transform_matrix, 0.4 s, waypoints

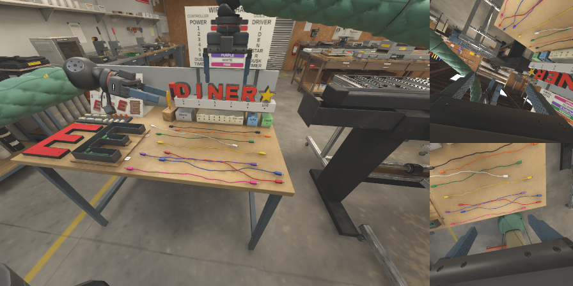R 640 50 1247, 0 0 -100, 0 -100 0, 110. L 576 259 1205, 18 -93 -31, 94 25 -22, 110. Base. Head 8 38. Camera 146 17 1376, 77 11 -62, 14 -99 0
right matrix: 1.000 0.000 -0.003 0.640 0.000 -1.000 -0.002 0.050 -0.003 0.002 -1.000 1.247; gripper: 0.110
left matrix: -0.279 0.944 0.177 0.576 0.255 0.251 -0.934 0.259 -0.926 -0.216 -0.310 1.205; gripper: 0.110
base: 0.000 0.000 0.000
head: 0.141 0.665

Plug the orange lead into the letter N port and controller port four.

right matrix: 1.000 0.000 -0.001 0.640 0.000 -1.000 -0.001 0.051 -0.001 0.001 -1.000 1.247
left matrix: 0.036 0.999 0.034 0.553 0.709 -0.002 -0.705 0.244 -0.704 0.049 -0.709 1.109
head: 0.150 0.664
